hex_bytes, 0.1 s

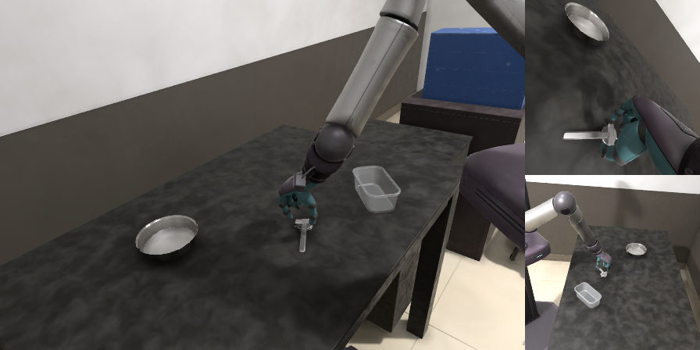R 47 494 667, 14 99 0, -79 11 61, 31, tips 15 15 124, 15 79 125, 7 44 74, -10 40 66, -22 39 60. Camera 537, -5 48 88, 100 9 0

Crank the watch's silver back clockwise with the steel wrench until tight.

80080480881B83181AAC4800800800800800800800800800800800800800800800
